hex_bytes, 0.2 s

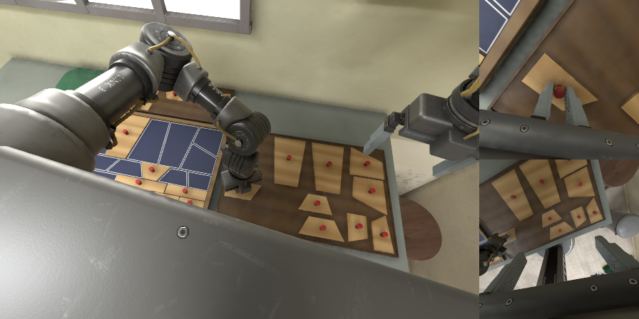R 295 342 180, 0 100 0, 93 1 -37, 110. L 5 673 241, 0 100 0, 95 0 32, 20. Base. Camera 704, 0 89 46, 100 0 0

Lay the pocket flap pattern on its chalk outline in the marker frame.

8008008008008008000007FF80680C808802800EBE800800800
